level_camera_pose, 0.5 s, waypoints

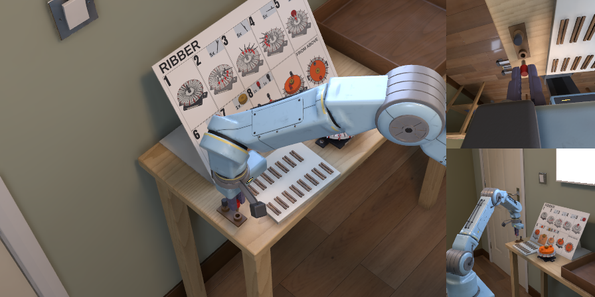R -65 1059 744, -1 100 0, 71 0 70, 11. Camera 1887, -6 77 64, 100 8 0
R484765436499600500571500570011

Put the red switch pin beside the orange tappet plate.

R504752453499600501572500570000
